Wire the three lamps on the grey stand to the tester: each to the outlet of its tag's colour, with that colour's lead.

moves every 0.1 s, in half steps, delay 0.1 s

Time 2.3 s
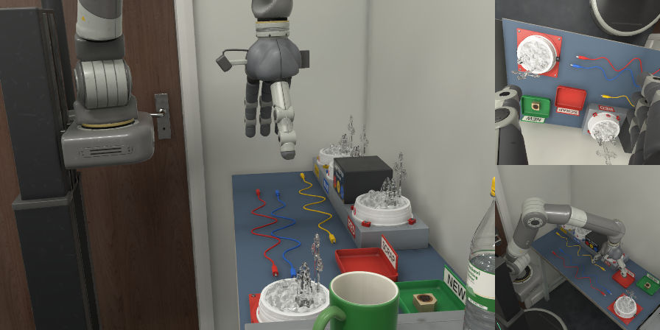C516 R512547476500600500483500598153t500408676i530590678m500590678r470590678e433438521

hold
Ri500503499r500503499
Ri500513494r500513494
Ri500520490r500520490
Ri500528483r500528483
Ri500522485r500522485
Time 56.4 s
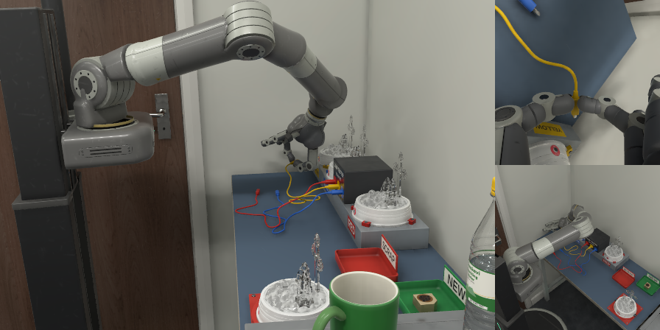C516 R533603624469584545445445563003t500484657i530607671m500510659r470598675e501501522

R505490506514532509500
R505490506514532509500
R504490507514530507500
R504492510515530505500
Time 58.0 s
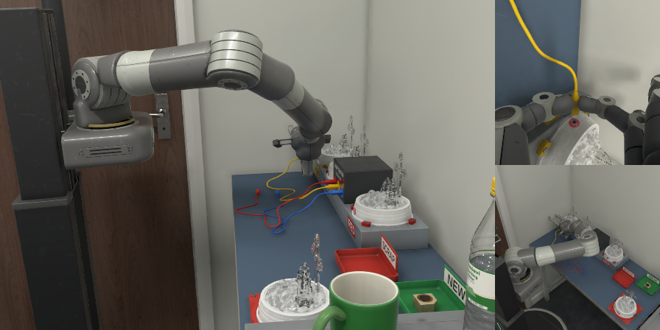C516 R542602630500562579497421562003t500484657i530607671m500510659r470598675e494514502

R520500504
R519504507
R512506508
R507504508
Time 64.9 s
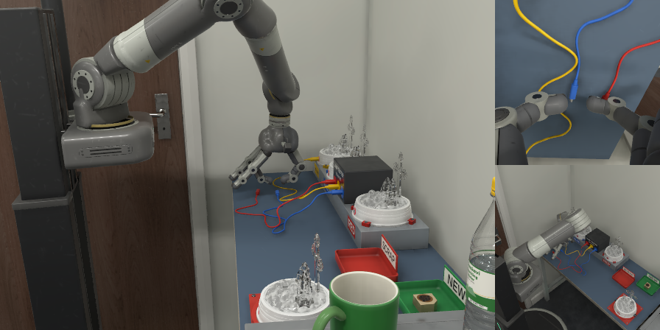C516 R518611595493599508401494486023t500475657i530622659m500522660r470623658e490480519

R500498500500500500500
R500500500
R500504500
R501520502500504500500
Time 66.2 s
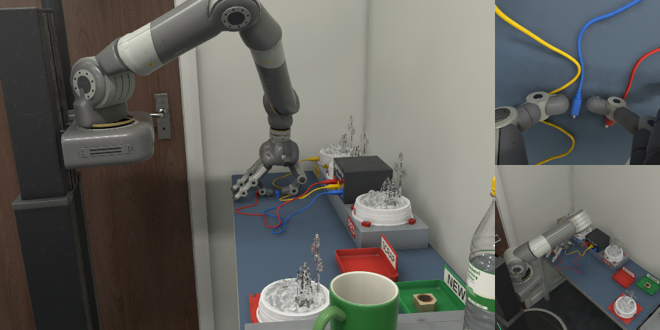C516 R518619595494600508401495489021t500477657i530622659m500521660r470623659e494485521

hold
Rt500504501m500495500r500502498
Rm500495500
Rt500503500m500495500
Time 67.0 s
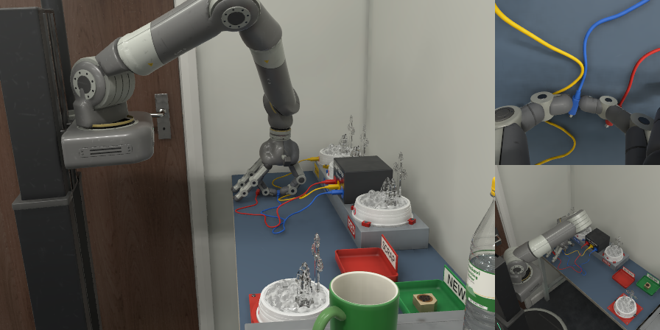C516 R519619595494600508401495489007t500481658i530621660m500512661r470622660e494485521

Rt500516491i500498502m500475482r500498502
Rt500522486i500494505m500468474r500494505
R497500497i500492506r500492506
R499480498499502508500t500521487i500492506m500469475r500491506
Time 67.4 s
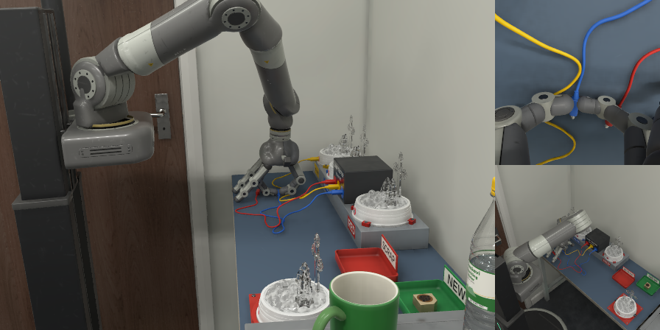C516 R518619595494600508401495489003t500483656i530618663m500509659r470618663e494485521

R502458499499504514500i500493505m500468475r500493505
R506454500499512514500t500521487i500493505r500492505
R510464499499524511500i500494504r500492505
R513476499498532510500
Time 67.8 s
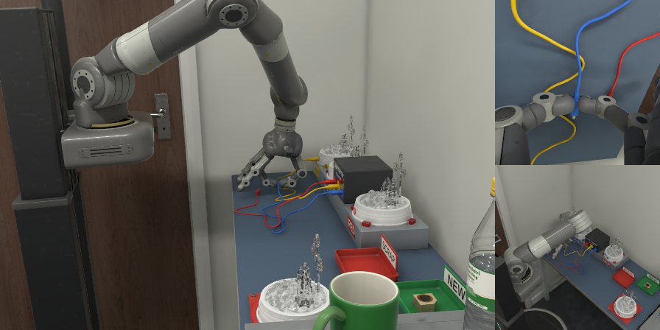C516 R519611595486599508401486496003t500484657i530609670m500510659r470608670e493484520

R514486498499534508500i500499500r500494503
R514490498501534507500i500499500r500495502e498508486
R516490497500536506500i500498501r500496502e497506484
R514490498500536506500i500495503r500495502e495502488
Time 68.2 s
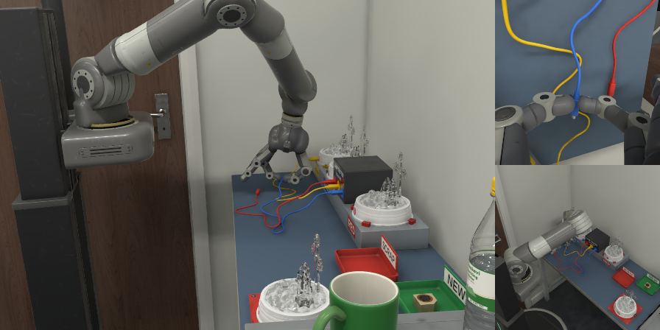C516 R522608595483598512405480522003t500484657i530605671m500510659r470600674e492484518

R514490498501534507500
R514490498502534506500
R514490498502534506500
R514490498502534506500
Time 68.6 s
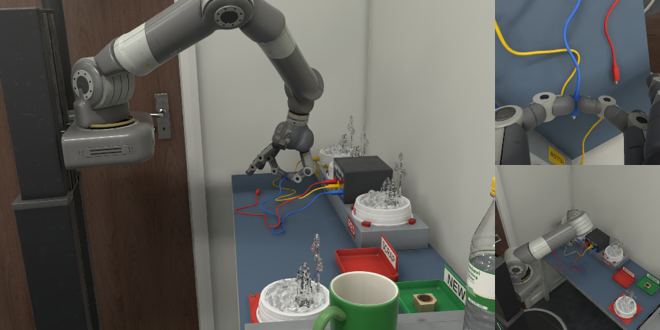C516 R526606595482597518417475550003t500484657i530601674m500510659r470596676e491484515

R514490498502534506500
R516490497504534505500
R514488498504536505500
R514488498504536505500
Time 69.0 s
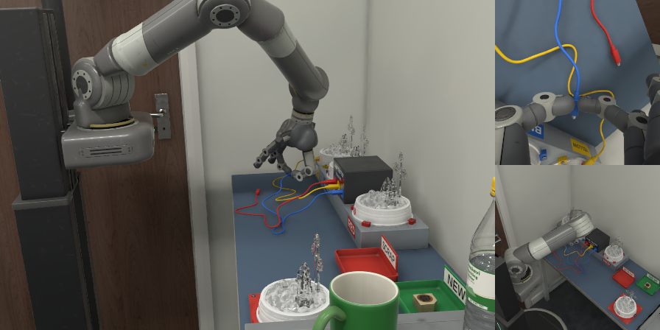C516 R529604594484596524432471567003t500484657i530601674m500510659r470596676e489483513

R514490498504534505500
R516490497505534503500
R516490497505534503500
R514488498505534503500e488496484
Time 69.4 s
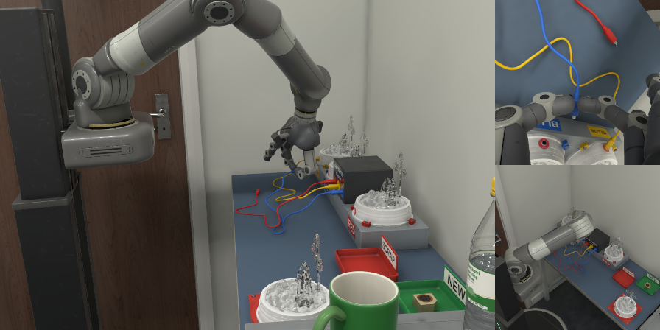C516 R532601594488594531453467582003t500484657i530601674m500510659r470596676e487482510

R514490498505536503500e488496484
R514490498505536503500
R514490498505534503500
R520496498507532502500
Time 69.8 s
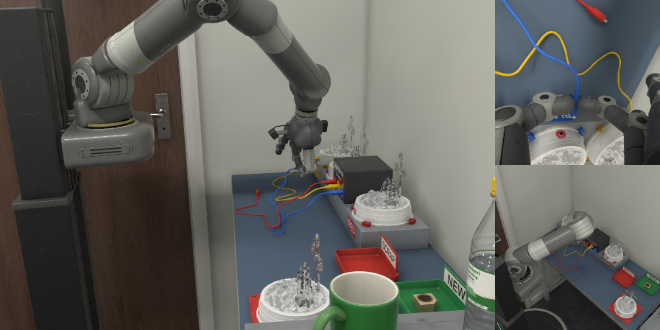C516 R535599594495593537478462590003t500484657i530601674m500510659r470596676e484480507

R528504499506530500500
R533516498503520500500
R533522501503510500500
R520516501
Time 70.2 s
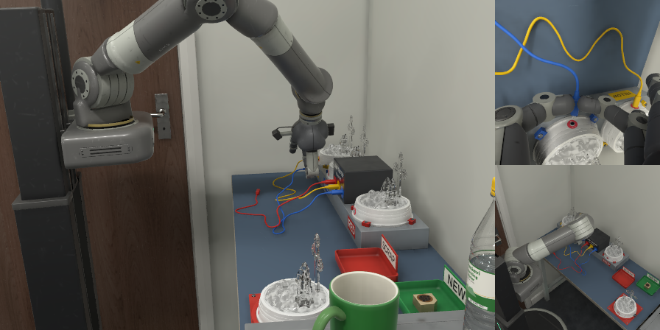C516 R542601593501591541496459591003t500484657i530601674m500510659r470596676e484480507

hold
hold
R498498501499500498500
R500500500
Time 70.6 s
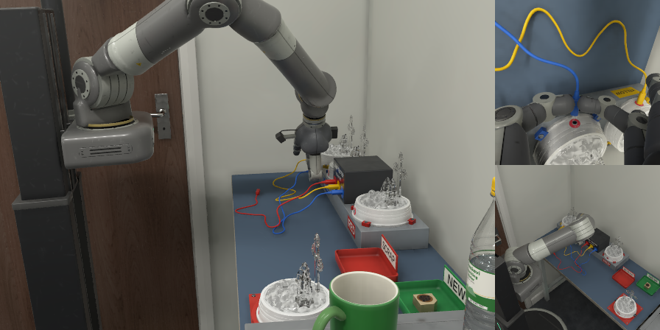C516 R543602594502591541496459591003t500484657i530601674m500510659r470596676e486483507

hold
R503500500
R511500501500494497500
R518502503499490496500
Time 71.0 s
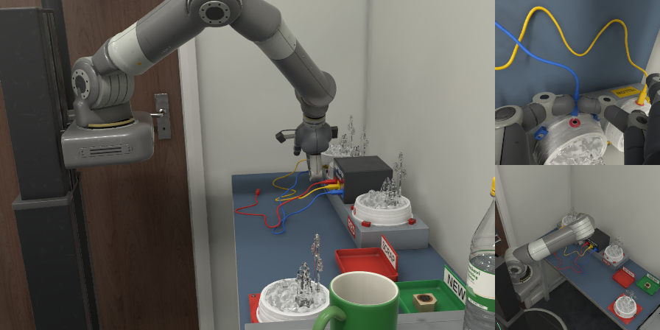C516 R544602594502591541495459591003t500484657i530601674m500510659r470596676e486482507

R517504504
R511506504500498500500
R507508505
R507508505
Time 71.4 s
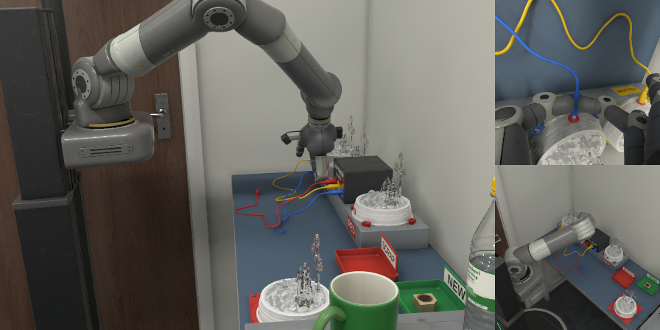C516 R547603594501591541491459591003t500484657i530601674m500510659r470596676e488485508

R507504502
R506500500
R511498501
R517498501
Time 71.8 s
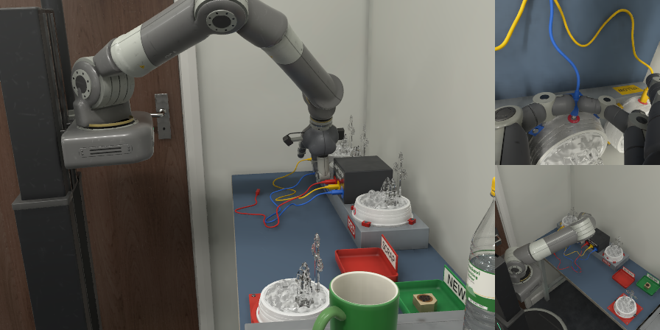C516 R548604595501591541491459591003t500484657i530601674m500510659r470596676e489486509

R521498500
R521498500
R518498500
hold
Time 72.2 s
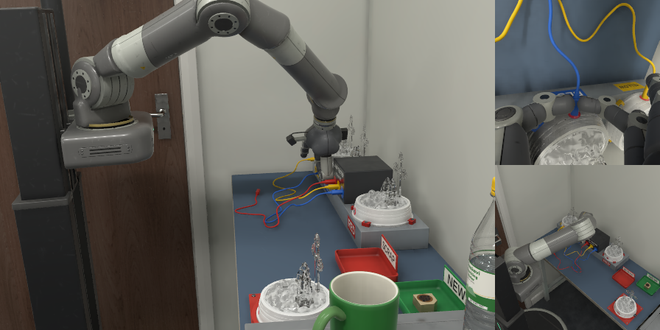C516 R550604595501591541491459591002t500484657i530601674m500510659r470596676e490488509

hold
R510498499
R506498500
R502498499
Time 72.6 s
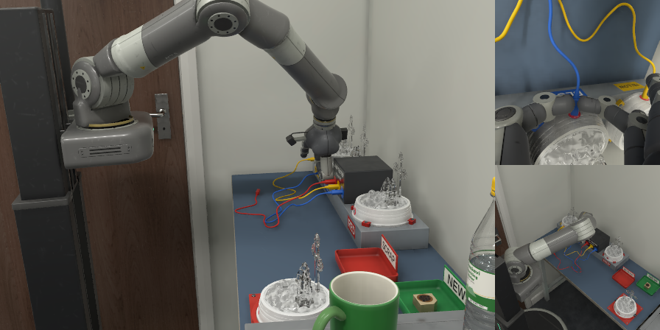C516 R550604595501591541491459591002t500484657i530601674m500510659r470596676e490487509

R499498498
R497498500
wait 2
Rt500511494m500481489
R500498500t500500499m500499500
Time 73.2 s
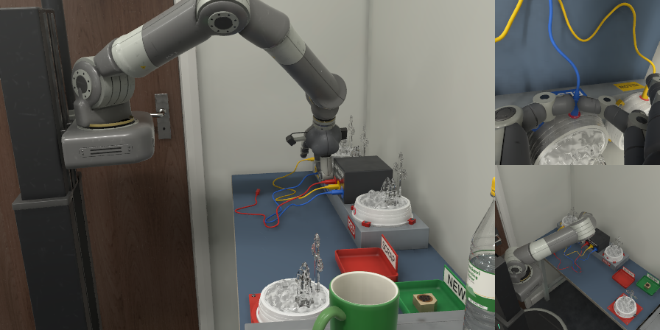C516 R550604595502591541491459591002t500484657i530601674m500510660r470596676e489487509

Rt500498500m500501500
Rt500497500m500502500
Rt500497499m500503499
Rt500493500i500507496m500510499r500508496
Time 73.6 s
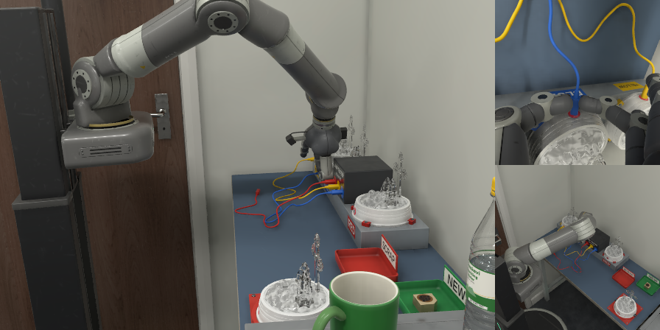C516 R550604595502591541491459591007t500481657i530601674m500512660r470596676e489487509

Rt500492501i500514491m500511500r500518490
Rt500496501i500514491m500508501r500520488
Ri500512491m500503501r500518488
Rt500501500i500510492r500512491
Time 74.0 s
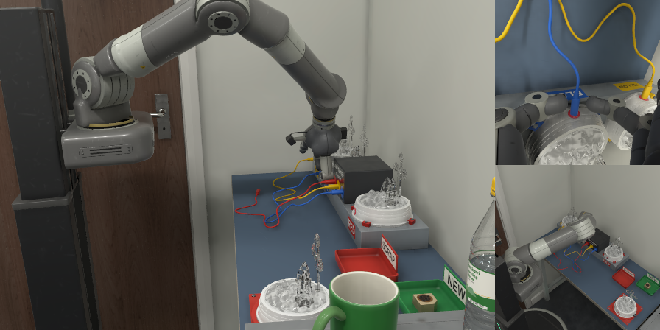C516 R550604595502591541491459591024t500475658i530616664m500522660r470616664e489487509

Ri500505496r500508494
Rr500504496
Ri500505496r500502498
Ri500505496r500502498
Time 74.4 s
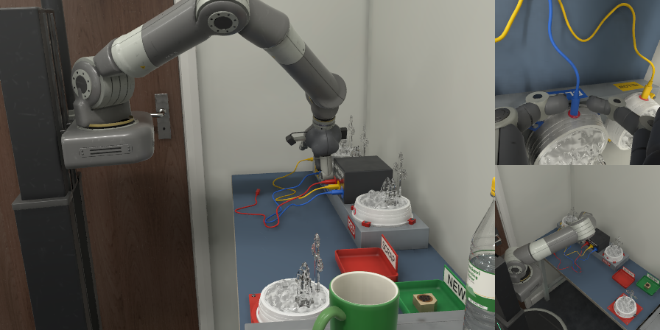C516 R550604595502591541491459591023t500476657i530620661m500522660r470622660e489487509

R496490495r500505496
R488474489
R472460487500498500500r500503497
R454454490499496498500
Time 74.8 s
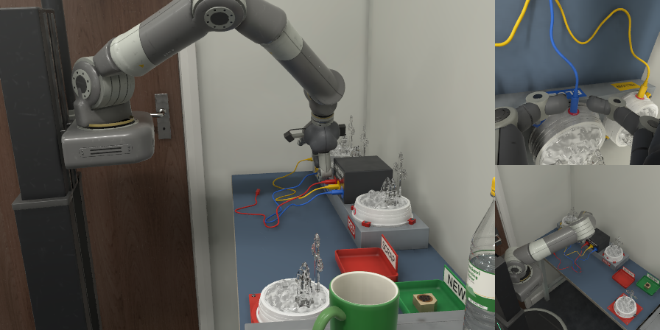C516 R548600593502591541491460591023t500476658i530624657m500522660r470625657e488485508

R442468498496488498500e468462491
R443490505490476498500e486478505
R450506510487470498500e500486518
R452512513487468498500e506486524
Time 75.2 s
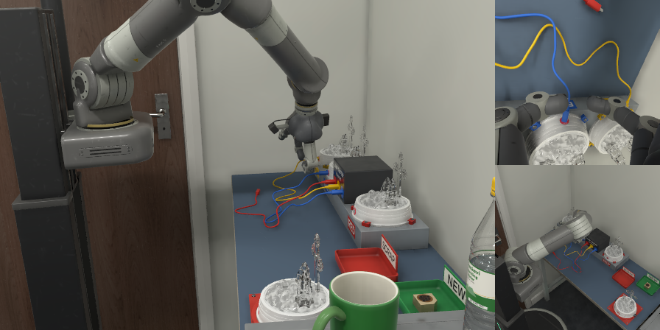C516 R535595593498594535475466591023t500476658i530625657m500522660r470625656e481476508

R451514511489466496500
R453516510488466495500
R454514508488468495500
R454514511489468494500
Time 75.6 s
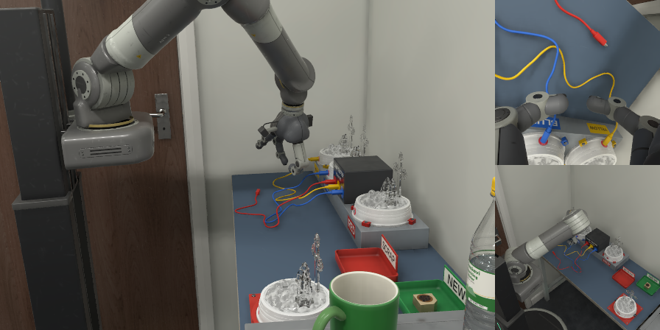C516 R526598595494596527454474585023t500476658i530625657m500522660r470625656e482473512

R453514510491468492500
R453514510491468492500
R453514510491468492500
R454514511491468489500
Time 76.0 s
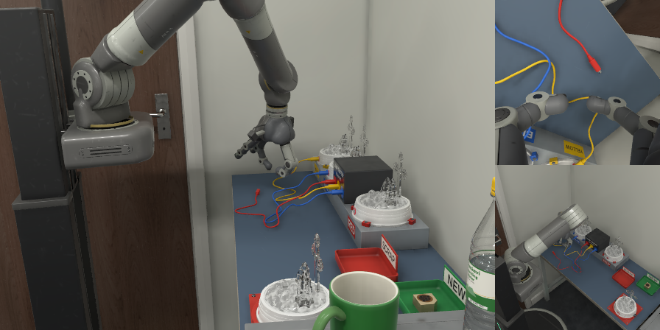C516 R515602597495598518433483573023t500476658i530625657m500522660r470625656e483469519

R455516510492468488500
R457518509494470490500
R464526508495476494500
R477536504496486495500
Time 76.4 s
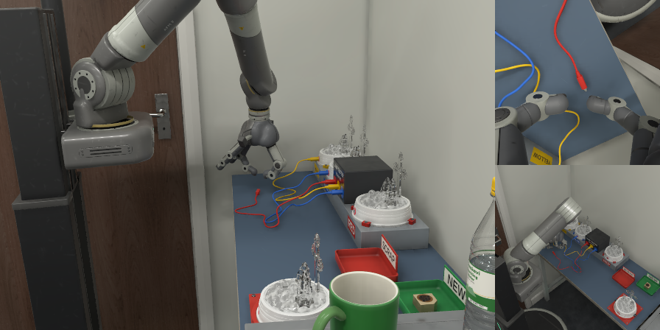C516 R505607599499599511416493554023t500476658i530625657m500522660r470625656e483465529

R489530502499494498500e518514514
R496514501
hold
R500500500500500500500
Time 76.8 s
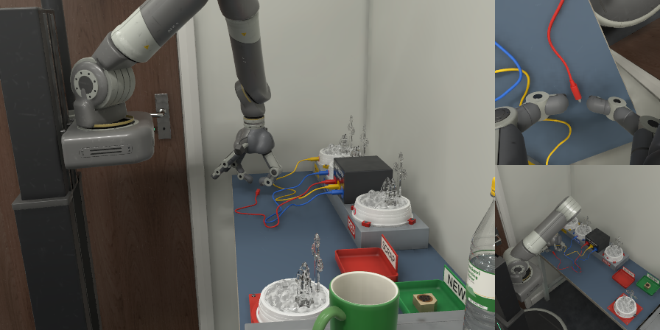C516 R503611600500599510414494551023t500476658i530625657m500522660r470625656e485467531

hold
R503510500500498500500
R503530500500492500500
R503540500500490500500
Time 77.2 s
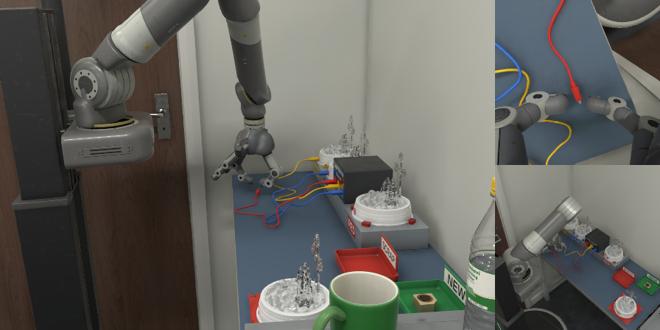C516 R504613600500599510414494550023t500476658i530625657m500522660r470625656e486467531

R501538502
R500526500
R500510500
hold
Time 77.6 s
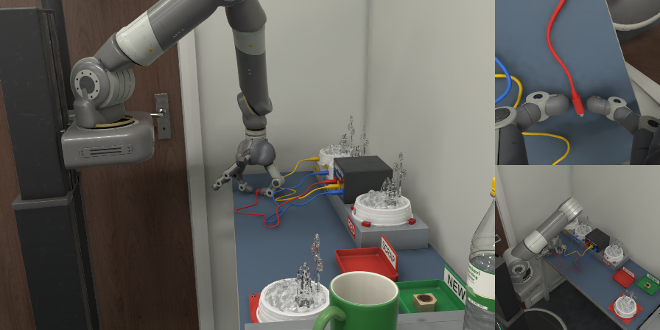C516 R504619600499599510412495547022t500477657i530625657m500522660r470625656e491472534

Rt500499502
hold
Rt500503501m500495500
Rt500504501
Rm500495500
Rt500503501m500495500
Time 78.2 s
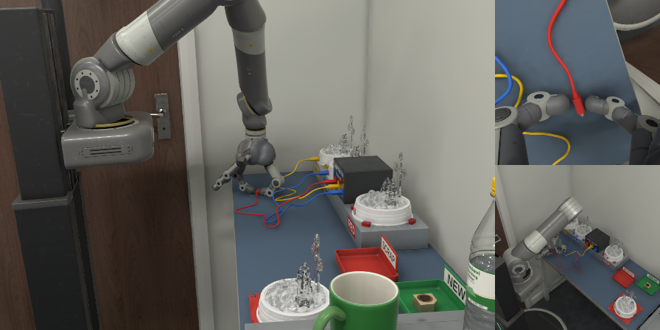C516 R504619600500600510412495547016t500479657i530625657m500518660r470625656e490472534

Rt500503501m500495500
Rm500495500
Rt500504501m500495500
Rm500495500
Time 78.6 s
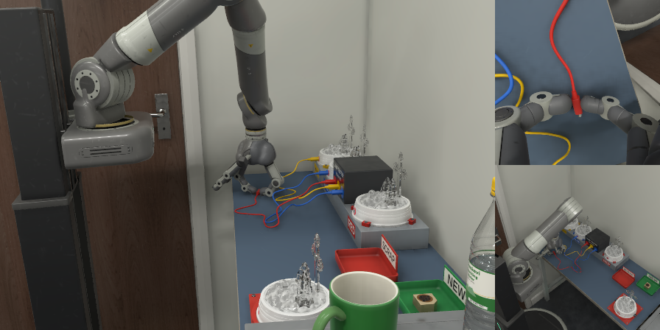C516 R504619600500600510412495547009t500481658i530625657m500513660r470625656e490472534

Rt500503499i500499501m500494497r500499501
Rt500510494i500495504m500482488r500494505
Rt500518488i500493506m500471477r500493506
Rt500520487i500493506m500469475r500493506
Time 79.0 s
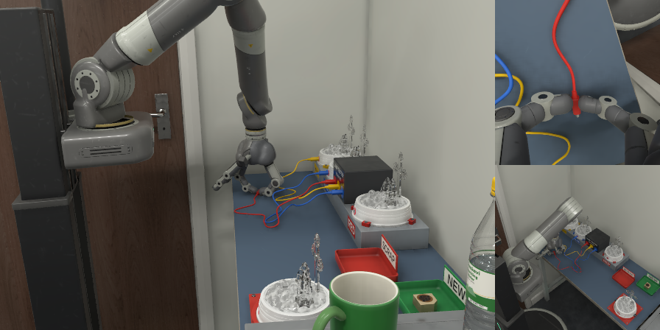C516 R504619600500600510412495547005t500482657i530623658m500510660r470624658e490472534

R499490498503500503500t500521487i500492506m500468475r500492506
R500466497506500510500i500492506r500492506
R510452481509506516500i500492506r500492506
R520458456510516520500i500492505m500467474r500492505
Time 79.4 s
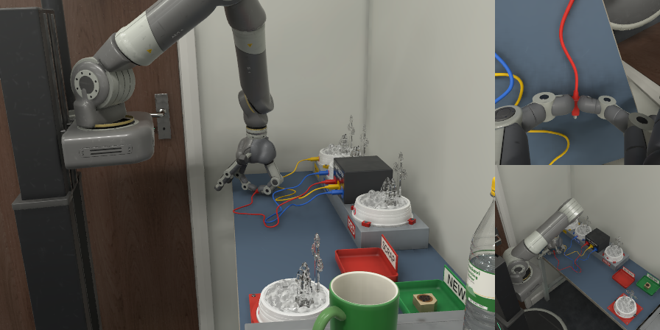C516 R504616600496599512412491547003t500484657i530614666m500510660r470614666e489472530

R530470434511524522500i500492505r500492505e470530390
R536480420513528521500r500492505e464538390
R538486416514530519500i500494503r500492504e461538398
R539486415514530519500e458538409
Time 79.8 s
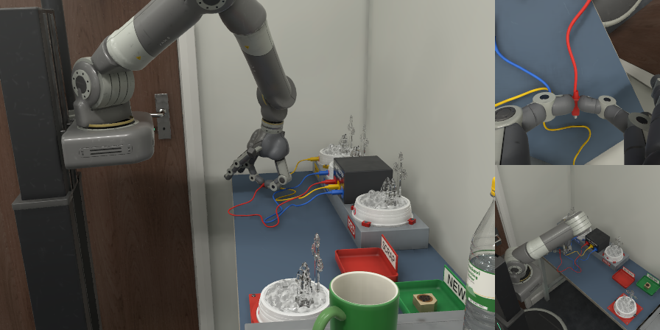C516 R510608585483596524425472561003t500484657i530604672m500510660r470604672e480479503

R538488416515530517500i500495502r500496502e455536419
R538488416516530515500i500495502r500495502e455540425
R538488413516530515500e456540432
R538488413516530515500i500496502e458542441
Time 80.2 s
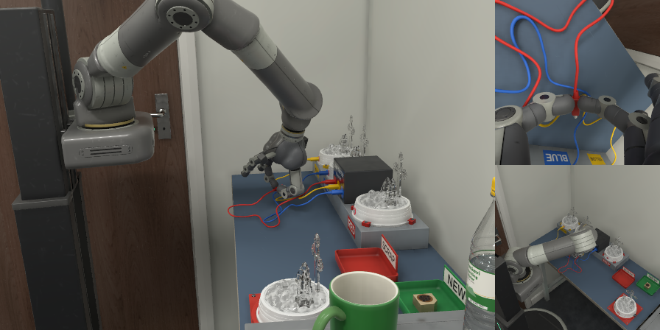C516 R518606569479590537443458570003t500484657i530598675m500510660r470598675e472485490

R538488416518530514500t500521486m500466473
R538488416519530513500
R538488413521528511500
R538488413521528508500
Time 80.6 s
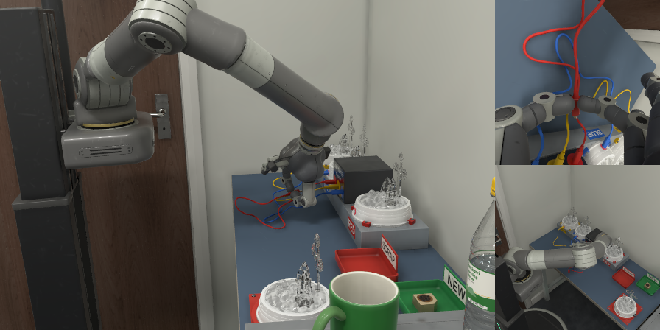C516 R526603550480582554465443574003t500484657i530595676m500510660r470595676e463494478

R538488416521530508500
R538488416521530508500
R542492418521528506500
R546498422520528504500
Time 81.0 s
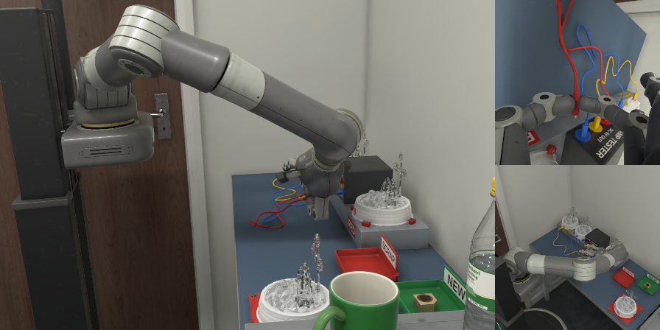C516 R535599531489570570486429569003t500484657i530594677m500510660r470595676e456504470

R546508441515522502500
R542520469508512501500
R530522492
R513512499
